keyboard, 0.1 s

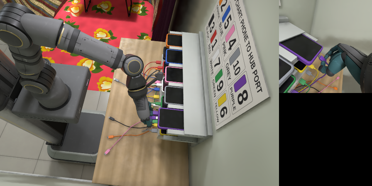R 67 603 209, 37 93 -5, -7 -2 -100, 4, tips 16 27 90, 16 48 92, 6 37 55. Base. Camera 832, 4 89 46, 100 -4 0

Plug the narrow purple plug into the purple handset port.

> d1 r1 x4
